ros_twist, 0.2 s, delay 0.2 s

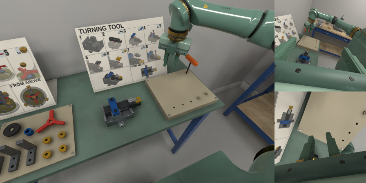R 496 -322 133, 0 1 -100, -76 -65 0, 28. L 394 227 355, 5 -100 -7, -99 -5 12, 110. Base. Head -21 50. Camera 130 -28 482, 60 -23 -76, -36 -93 0

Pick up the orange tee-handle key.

right_twist: {linear: {x: 0.052, y: -0.178, z: -0.001}, angular: {x: 0.02, y: -0.03, z: 0.96}}
right_gripper: {position: 0.032}
left_twist: {linear: {x: 0.000, y: 0.000, z: 0.000}, angular: {x: 0.00, y: 0.00, z: 0.00}}
left_gripper: {position: 0.110}
cmd_vel: {linear: {x: 0.000, y: 0.000}, angular: {z: 0.00}}
head: {pan: 0.00, tilt: 0.00}
